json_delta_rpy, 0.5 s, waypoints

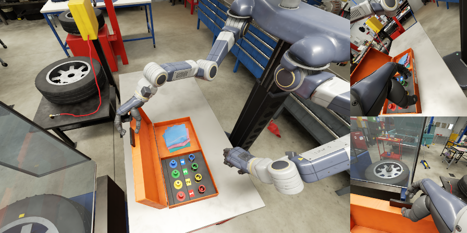R 692 177 308, 10 47 -88, 98 -17 2, 34, tips 15 22 124, 24 71 125, 6 71 125, -10 40 66, -22 39 60. L 312 366 194, 1 -6 -100, -26 96 -6, 54, tips 14 -12 124, 24 -82 125, 7 -81 125, -10 -40 66, -21 -39 60. Base. Camera 605 559 817, -15 -62 -77, -97 25 -1

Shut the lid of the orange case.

{"right": {"position": {"x": -2.9, "y": 1.4, "z": -9.9}, "grip": 0.22, "thumb": {"thumb_x": 0.2, "thumb_y": 6.7, "thumb_z": -0.3}, "index": {"index_x": -0.2, "index_y": -5.2, "index_z": -0.3}, "middle": {"middle_x": 0.0, "middle_y": -6.4, "middle_z": -0.8}, "ring": {"ring_x": 1.0, "ring_y": 0.0, "ring_z": -0.2}, "little": {"little_x": 0.3, "little_y": -0.5, "little_z": -0.8}}, "left": {"position": {"x": 0.0, "y": 0.1, "z": 0.0}, "grip": 0.57, "thumb": {"thumb_x": 0.1, "thumb_y": 0.3, "thumb_z": 0.0}, "index": {"index_x": 0.0, "index_y": -0.2, "index_z": 0.0}, "middle": {"middle_x": -0.1, "middle_y": 0.6, "middle_z": 0.0}, "ring": {"ring_x": -0.1, "ring_y": -0.1, "ring_z": -0.6}, "little": {"little_x": 0.3, "little_y": 0.0, "little_z": 0.1}}, "base": {"forward": -0.1, "left": -0.2, "turn_left": 0.0}}
